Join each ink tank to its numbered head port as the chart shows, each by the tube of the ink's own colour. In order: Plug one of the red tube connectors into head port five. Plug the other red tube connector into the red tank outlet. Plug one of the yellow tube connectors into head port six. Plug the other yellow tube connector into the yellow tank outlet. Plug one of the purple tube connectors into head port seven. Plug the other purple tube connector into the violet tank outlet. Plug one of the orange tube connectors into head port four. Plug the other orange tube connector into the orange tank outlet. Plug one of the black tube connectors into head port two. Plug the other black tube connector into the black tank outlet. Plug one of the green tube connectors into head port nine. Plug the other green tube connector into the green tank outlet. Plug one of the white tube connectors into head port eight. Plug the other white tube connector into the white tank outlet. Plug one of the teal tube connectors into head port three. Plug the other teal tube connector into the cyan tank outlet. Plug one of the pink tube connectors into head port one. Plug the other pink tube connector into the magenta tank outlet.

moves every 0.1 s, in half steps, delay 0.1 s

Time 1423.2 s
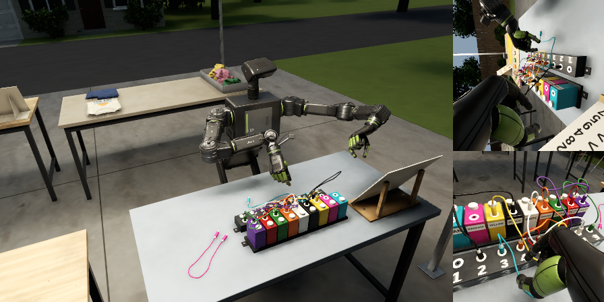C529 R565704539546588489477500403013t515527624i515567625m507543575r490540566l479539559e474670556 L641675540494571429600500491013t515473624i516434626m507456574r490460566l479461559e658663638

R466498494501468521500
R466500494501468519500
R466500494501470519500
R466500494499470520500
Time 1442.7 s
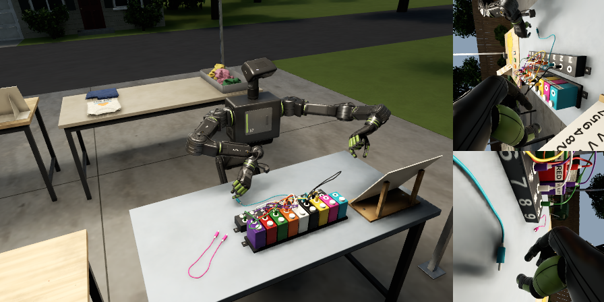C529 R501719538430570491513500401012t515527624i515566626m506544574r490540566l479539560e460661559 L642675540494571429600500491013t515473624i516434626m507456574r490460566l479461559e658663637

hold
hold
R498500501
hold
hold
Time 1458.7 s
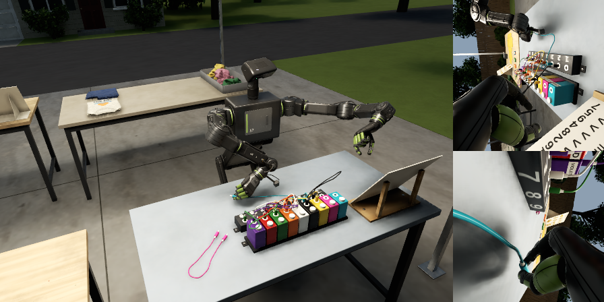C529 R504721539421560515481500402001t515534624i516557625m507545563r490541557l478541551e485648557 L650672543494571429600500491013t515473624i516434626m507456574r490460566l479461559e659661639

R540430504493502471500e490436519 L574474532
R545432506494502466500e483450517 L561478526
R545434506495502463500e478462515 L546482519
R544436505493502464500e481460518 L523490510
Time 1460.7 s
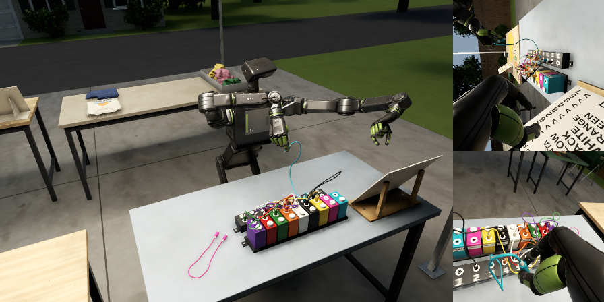C529 R564662544534594491475500403001t515534624i516557625m507545563r490543556l478542551e478618570 L670666551494571429600500492013t515473624i516434626m507456574r490460566l479461559e658654637

R583542511493500471500
R581546510492500473500
R581546510492502473500
R581546510492502473500e570536493
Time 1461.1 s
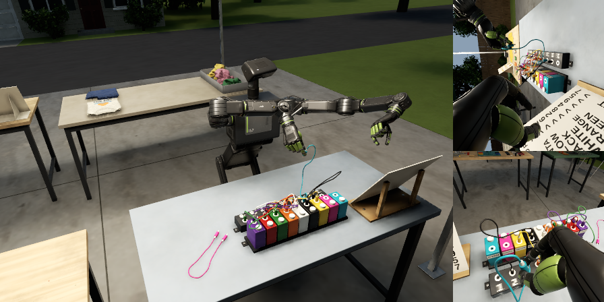C529 R584671546553584486474500403001t515534624i516557625m507545563r490543556l478542551e490624566 L670666551494571430600500492013t515473624i516434626m507456574r490460566l479461559e658654637

R581544510492500473500e567552490
R568536511493500477500e556572483
R552530508496500482500e545578483
R527514503498500488500e524548491
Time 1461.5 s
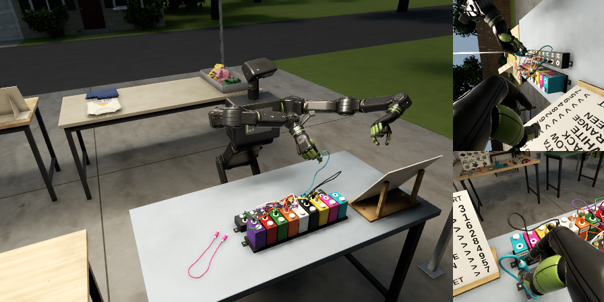C529 R602680548567572481473500404001t515534624i516557625m507545563r490543556l478542551e504635563 L670666551494571429600500492013t515473624i516434626m507456574r490460566l479461559e658654637

R505502502e510516498
Re502504499
hold
hold
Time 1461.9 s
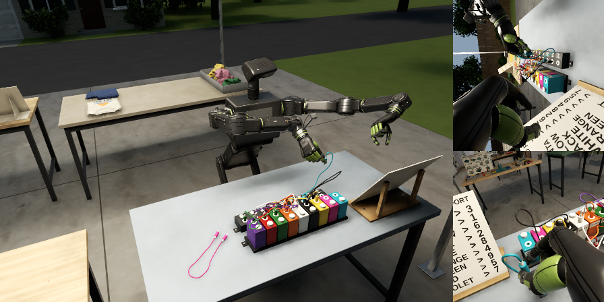C529 R606682548571568480473500404001t515534624i516557625m507545563r490543556l478542551e507641562 L670666551494571429600500492013t515473624i516434626m507456574r490460566l479461559e658654637

Rt503514495
L494498500
R496498500
hold
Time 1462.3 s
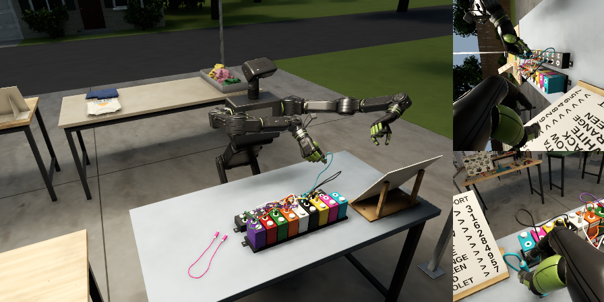C529 R606682548571568480473500404001t516534624i516557625m507545563r490543556l478542551e507641562 L669666551494571430600500492013t515473624i516434626m507456574r490460566l479461559e658654637

hold
hold
hold
R506510483499504498500e511536494
R516522462498508494500e516554492
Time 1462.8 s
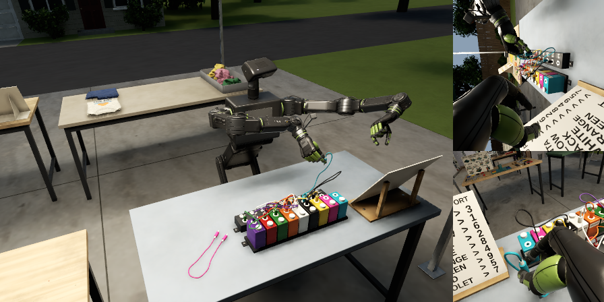C529 R606682547571568480473500404001t516534624i516557625m507545563r490543556l478542551e506641562 L669666551494571429600500492013t515473624i516434626m507456574r490460566l479461559e658654637

R521532447497508493500e522554496
R521532443497508493500e523560498
R521534443497510493500
R521532443497510493500
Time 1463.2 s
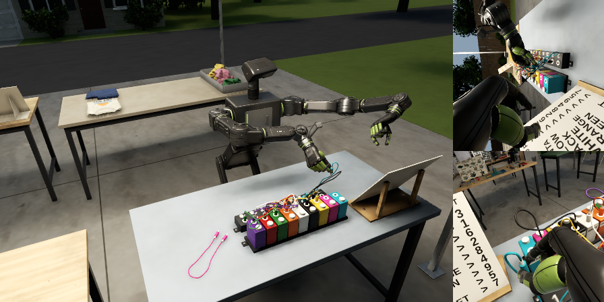C529 R611689535572564475467500406001t516534624i516557625m507545563r490543556l478542551e510654561 L669666551494571430600500492013t515473624i516434626m507456574r490460566l479461559e658654637

R518530440497508493500
R508524437496506495500
R495516442e503514501
R484510453t501514496i503484494e490504497
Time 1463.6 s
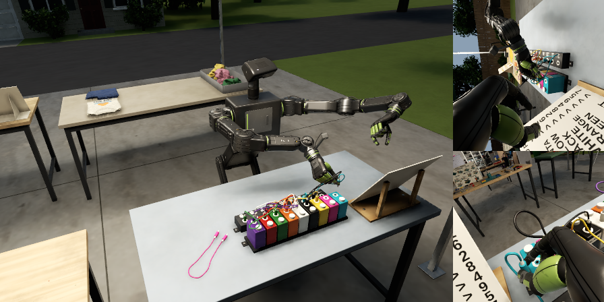C529 R615696521573561469462499408001t516535624i516557625m507545563r490543556l478542551e514662562 L669666551494571429600500492013t515473624i516434625m507456574r490460566l479461559e658654637

R475506467e483500494 L494498502
R474504482e485506493
R482498492e488502496
hold
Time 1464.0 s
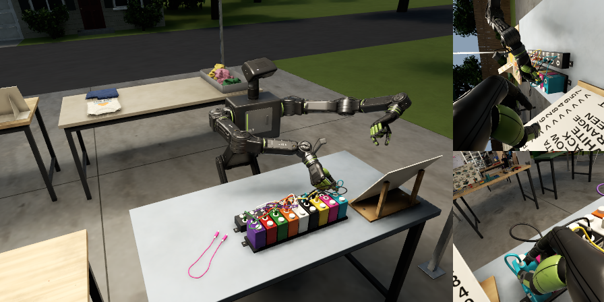C529 R610698514573561469462499408002t516534624i517556625m507545563r490543556l478542551e510662560 L669666551494571429600500492013t515473624i516434626m507456574r490460566l479461559e658654637

R498498501
hold
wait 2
R496500501
R496504501499500498500
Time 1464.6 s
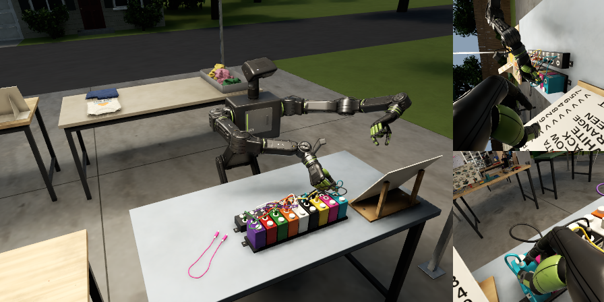C529 R610698514573561469462499408002t516534624i517556625m507545563r490543556l478542551e510662560 L669666551494571429600500492013t515473624i516434626m507456574r490460566l479461559e658654637

R497506503
R497504503
R496506501
R496508501e503516501
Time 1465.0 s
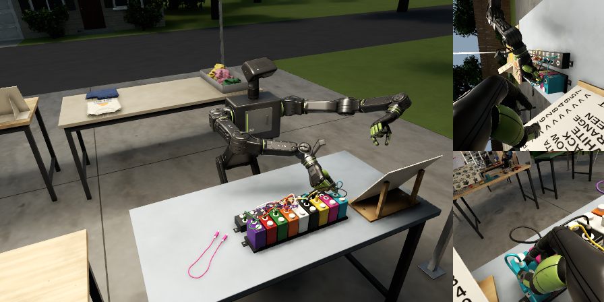C529 R610699514573560469462499408002t516534624i517556625m507545563r490543556l478542551e510663560 L669666551494571429600500492013t515473624i516434625m507456574r490460566l479461559e658654637

Re503518501
hold
hold
hold
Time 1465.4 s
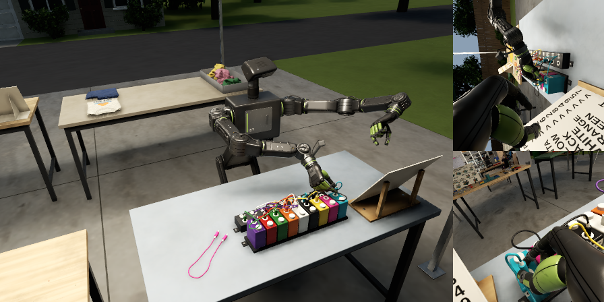C529 R610700514573560469462499408002t516534624i517556625m507545563r490543556l478542551e510665560 L669666551494571429600500492013t515473624i516434626m507456574r490460566l479461559e658654637

hold
R499506503
R499508503
hold
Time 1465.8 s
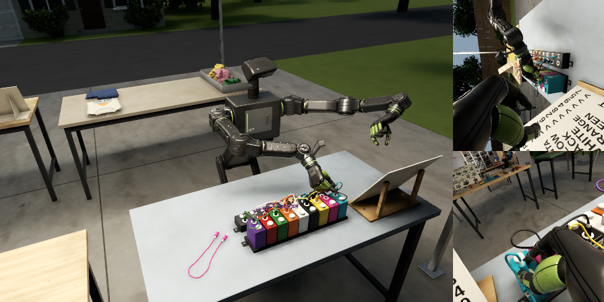C529 R610700514574560469462499408001t517534624i517556625m507545563r490543556l478542551e510666560 L669666551494571429600500492013t515473624i516434626m507456574r490460566l479461559e658654637

hold
R499494503
R498484501
R498484501
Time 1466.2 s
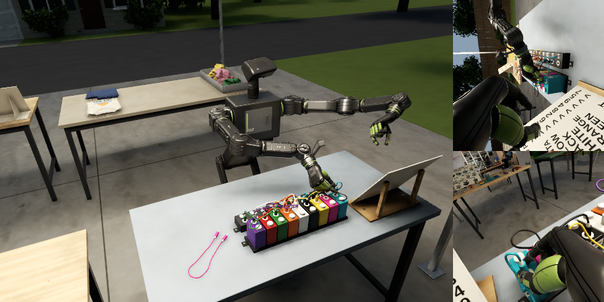C529 R610700514573560469462499408002t516534624i517556625m507545563r490543556l478542551e510665560 L669666551494571429600500492013t515473624i516434626m507456574r490460566l479461559e658654637

hold
hold
hold
hold
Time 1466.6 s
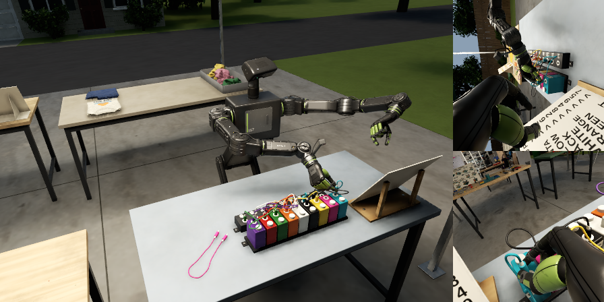C529 R610698514573560469462499408002t516534624i517556625m507545563r490543556l478542551e510665560 L669666551494571429600500492013t515473624i516434626m507456574r490460566l479461559e658654638

hold
hold
R497496503
hold
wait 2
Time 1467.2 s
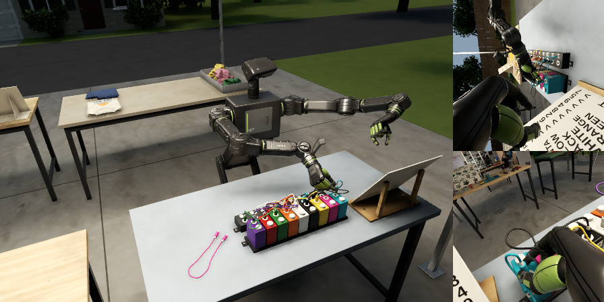C529 R610698515573560469462499408002t516534624i517556625m507545563r490543556l478542551e509665560 L669666551494571429600500492013t515473624i516434626m507456574r490460566l479461559e658654638

hold
R497500503501500502500
R497502503
R497504503
R496506501
R496508501
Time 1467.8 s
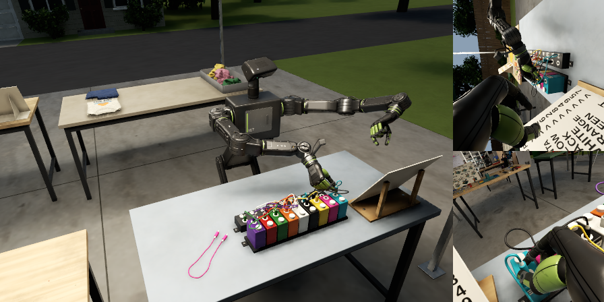C529 R610699515573561469462499408002t516534624i517556625m507545563r490543556l478542551e510665560 L669666551494571429600500492013t515473624i516434625m507456574r490460566l479461559e658654638

hold
hold
hold
hold
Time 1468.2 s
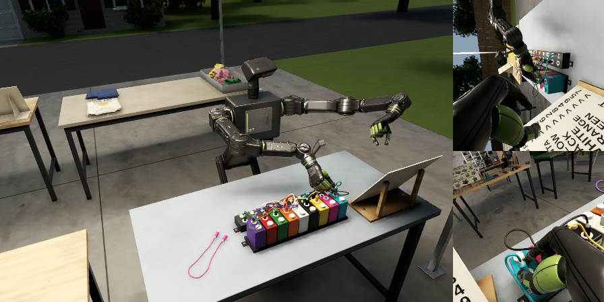C529 R610700515573561469462499408002t516534624i517556625m507545563r490543556l478542551e510666560 L669666551494571429600500492013t515473624i516434625m507456574r490460566l479461559e658654637

R498504501
R498506501
hold
hold
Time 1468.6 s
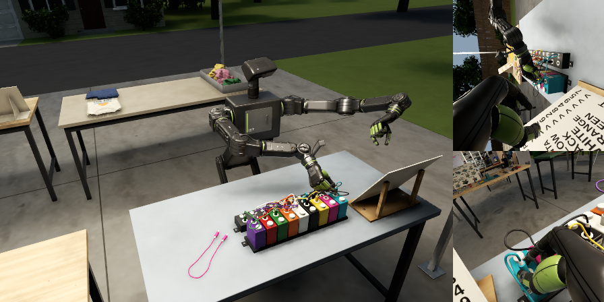C529 R610700515573561469462499408002t517534624i517556625m507545563r490543556l478542551e510666560 L669666551494571429600500492013t515473624i516434625m507456574r490460566l479461559e658654637

R499494503
R499482503
R499482503
hold
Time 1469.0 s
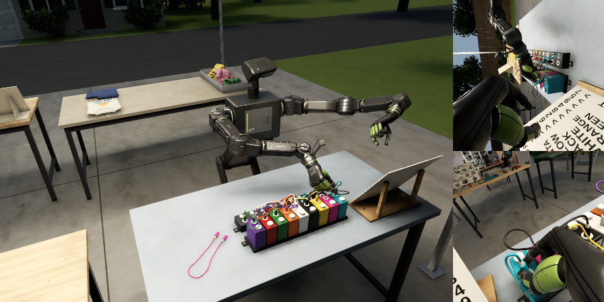C529 R610699515573561469462499408002t516534624i517556625m507545563r490543556l478542551e510665560 L669666551494571430600500492013t515473624i516434626m507456574r490460566l479461559e658654637

R496496501500500500500
hold
hold
R495496498
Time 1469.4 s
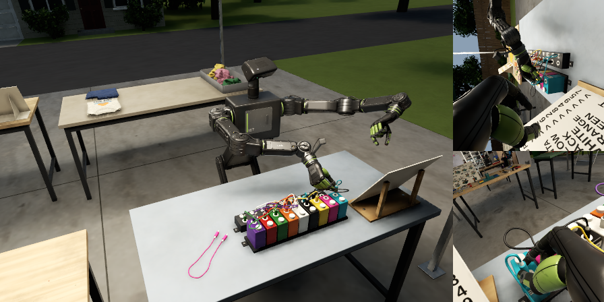C529 R610698515573561469462499408002t516534624i517556625m507545563r490543556l478542551e510665560 L669666551494571429600500492013t515473624i516434626m507456574r490460566l479461559e658654638

R493496494
hold
hold
hold
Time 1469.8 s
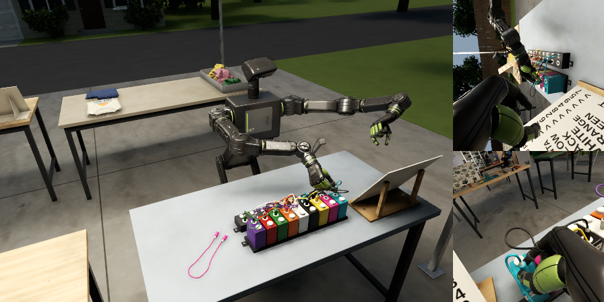C529 R610698514573561469462499408002t516534624i517556625m507545563r490543556l478542551e509665560 L669666551494571429600500492013t515473624i516434626m507456574r490460566l479461559e658654638

R498502505
R500508506
hold
hold
hold
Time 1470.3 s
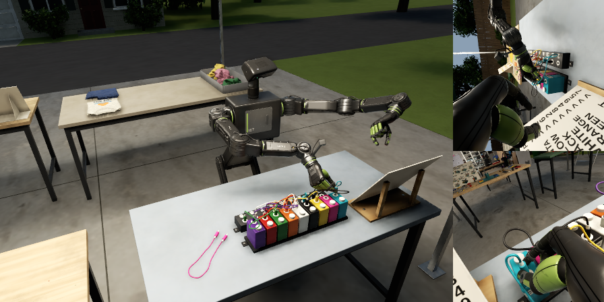C529 R610699514573561469462499408002t516534624i517556625m507545563r490543556l478542551e510666560 L669666551494571429600500492013t515473624i516434625m507456574r490460566l479461559e658654638

hold
R494498502
R494500502
R496506501
R498510501
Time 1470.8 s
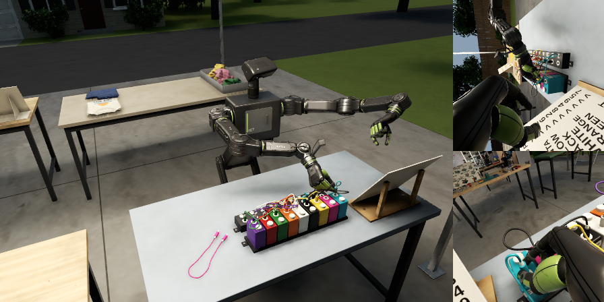C529 R610699514573561469462499408002t516534624i517556625m507545563r490543556l478542551e509666560 L669666551494571429600500492013t515473624i516434625m507456574r490460566l479461559e658654638

hold
hold
hold
R498506501t502524491i504476489
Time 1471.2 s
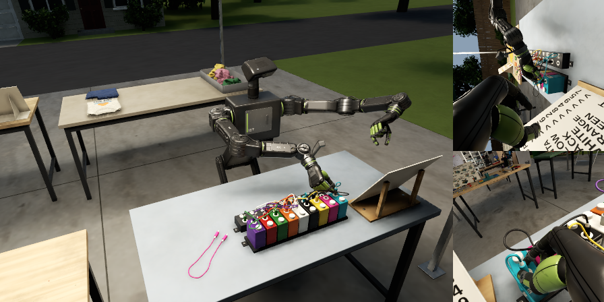C529 R610700514573561469462499408002t516534624i517556625m507545563r490543556l478542551e509667560 L669666551494571429600500492013t515473624i516434625m507456574r490460566l479461559e658654637

R499510503t503530486i506470484
R499514503t503531486i506469484
R500516504
R500516504
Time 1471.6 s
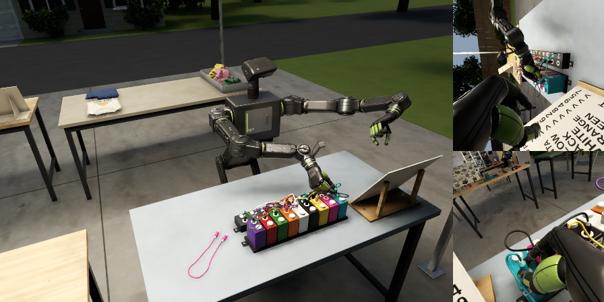C529 R610702514573561469462499408001t517535624i516556625m507545563r490543556l478542551e509667560 L669666551494571429600500492013t515473624i516434625m507456574r490460566l479461559e658654637

R500518504
R500518504
hold
hold
